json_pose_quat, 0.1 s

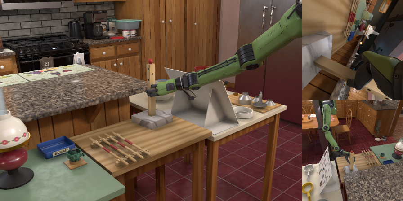R 465 -740 163, 46 -85 -25, 88 47 -1, 26, tips 15 25 124, 23 66 125, 5 66 125, -10 38 59. Base. Camera 821 654 602, -23 -92 -32, -97 25 -3
{"arm": {"position": [0.465, -0.740, 0.163], "rotation": [0.522, 0.404, 0.681, -0.317], "gripper": 0.026, "thumb": [0.015, 0.025, 0.124], "index": [0.023, 0.066, 0.125], "middle": [0.005, 0.066, 0.125], "ring": [-0.010, 0.038, 0.059]}, "base": [0.000, 0.000, 0.000]}

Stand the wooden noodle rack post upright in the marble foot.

{"arm": {"position": [0.465, -0.741, 0.162], "gripper": 0.012, "thumb": [0.016, 0.030, 0.123], "index": [0.023, 0.063, 0.124], "middle": [0.005, 0.063, 0.124]}}
